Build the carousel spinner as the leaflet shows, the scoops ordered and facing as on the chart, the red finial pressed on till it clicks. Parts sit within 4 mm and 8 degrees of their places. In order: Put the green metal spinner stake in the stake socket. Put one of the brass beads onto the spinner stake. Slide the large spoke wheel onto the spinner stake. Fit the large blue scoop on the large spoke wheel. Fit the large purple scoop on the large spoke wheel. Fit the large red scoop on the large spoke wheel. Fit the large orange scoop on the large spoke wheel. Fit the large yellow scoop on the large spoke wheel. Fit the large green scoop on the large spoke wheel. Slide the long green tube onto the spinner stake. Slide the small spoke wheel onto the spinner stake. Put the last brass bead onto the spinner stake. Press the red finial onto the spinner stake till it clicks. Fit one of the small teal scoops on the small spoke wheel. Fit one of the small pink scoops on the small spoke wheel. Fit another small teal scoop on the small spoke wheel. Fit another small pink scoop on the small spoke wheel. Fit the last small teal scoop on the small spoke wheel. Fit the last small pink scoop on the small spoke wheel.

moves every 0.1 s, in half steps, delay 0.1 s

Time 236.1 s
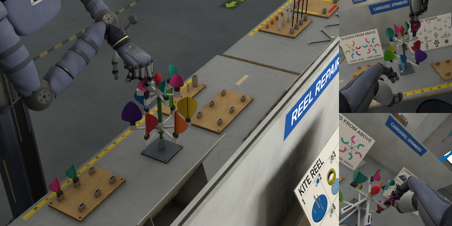C534 R471710603509599494580489441000t515541624i524551625m505551625r490543556l478542551e395694565 L445736660484591461408500540033t515477625i523430625m506429625r490459566l478461560e392656749

R498514500m500494497l500500499
R500508500
hold
hold
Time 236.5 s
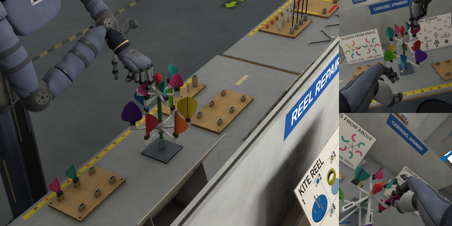C534 R471713603509599494580489441000t515541624i524551625m505551625r490543556l478542551e394695565 L445736660484591461408500540033t515477625i523430625m506429625r490459566l478461560e392656749

hold
R502500498500492500500
R506500496500484500500
R512500492500474500500
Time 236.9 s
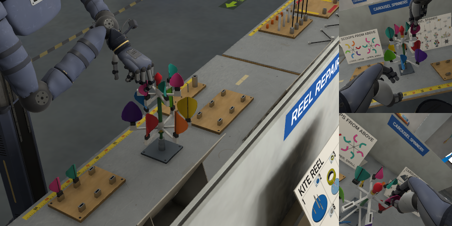C534 R471713603509599494582489444000t515541624i524551625m505551625r490543556l478542551e394695564 L445736660484591461408500540033t515477625i523430625m506429625r490459566l478461560e392656749

R516500490500468500500
R518498490500464498500e503490448
R518498492502464498500e505488446
R518500494502464500500
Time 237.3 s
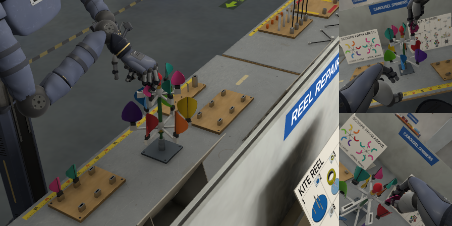C534 R475712601511599496593488465000t515541624i524551625m505551625r490543556l478542551e394693555 L445736660484591461408500540033t515477625i523430625m506429625r490459566l478461560e392656749

R518500494500464500500
R518500496500464500500
R520498498500464500500
R520500498502464500500t502515494
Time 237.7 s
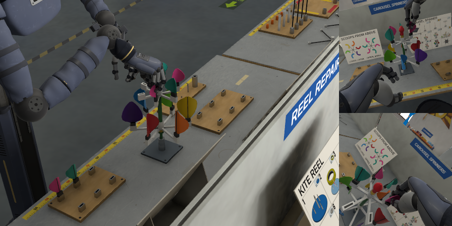C534 R479713600511599499599489491000t515541624i524551625m505551625r490543556l478542551e396690546 L445736660484591461408500540033t515477625i523430625m506429625r490459566l478461560e392656749

R520500500502464500500
R520500502500464500500
R520498502500464500500
R518500504500464500500
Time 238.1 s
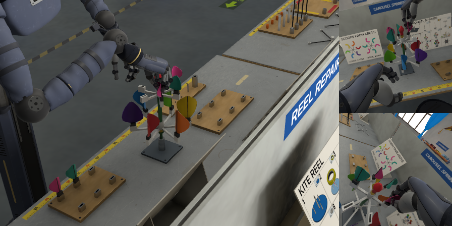C534 R483712600511599502598489518000t515541624i524551625m505551625r490543556l478542551e399686538 L445736660484591461408500540033t515477625i523430625m506429625r490459566l478461560e392656749

R516500504502466500500e524470470
R514500504502472500500
R510500502500480500500
R504498504500488500500
